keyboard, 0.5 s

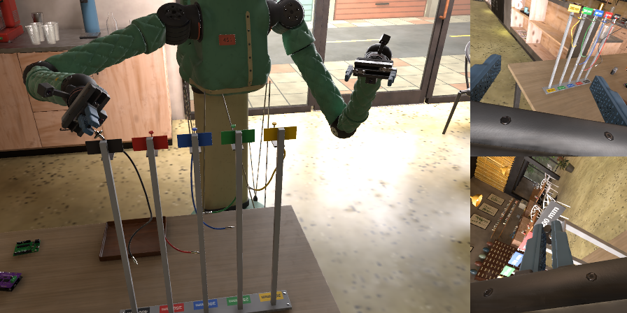R -295 328 742, 40 3 -91, -64 72 -26, 9. L 385 367 1145, -41 8 -91, -91 0 41, 110. Camera 815, -1 48 88, 100 1 0

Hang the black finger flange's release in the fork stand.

R> d17 r1 s6 i5 j16 x9 L> d1
